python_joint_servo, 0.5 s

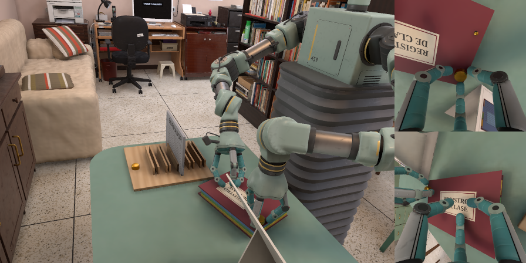R joints 62 5 -88 80 -130 49 -14, 504 193 53, 17 65 -74, -18 -72 -67, 30, tips 0 -23 146, 20 12 147, -20 11 147. L joints 58 53 -69 94 -142 103 165, 488 340 48, 0 0 -100, -93 37 0, 33, tips 0 24 147, 22 -12 147, -21 -12 146. Torso joints 435. Base. Camera 850 802 567, -31 -83 -46, -95 32 7
right.servo_j([1.087, 0.094, -1.539, 1.392, -2.264, 0.853, -0.237])
right.gripper.move(0.030)
right.move_thumb(0.000, -0.023, 0.146)
right.move_index(0.020, 0.012, 0.147)
right.move_middle(-0.020, 0.011, 0.147)
left.servo_j([1.006, 0.922, -1.213, 1.648, -2.470, 1.795, 2.884])
left.gripper.move(0.033)
left.move_thumb(0.000, 0.024, 0.147)
left.move_index(0.022, -0.012, 0.147)
left.move_middle(-0.021, -0.012, 0.146)
torso.move(0.435)
base.move(0.000, 0.000, 0.000)

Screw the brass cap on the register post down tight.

right.servo_j([1.080, 0.090, -1.543, 1.380, -2.264, 0.851, -0.240])
right.gripper.move(0.042)
right.move_index(0.024, 0.019, 0.149)
right.move_middle(-0.028, 0.020, 0.150)
left.servo_j([1.006, 0.922, -1.213, 1.645, -2.469, 1.795, 2.881])
left.gripper.move(0.008)
left.move_thumb(0.000, 0.018, 0.146)
left.move_index(0.015, -0.009, 0.145)
left.move_middle(-0.015, -0.009, 0.145)
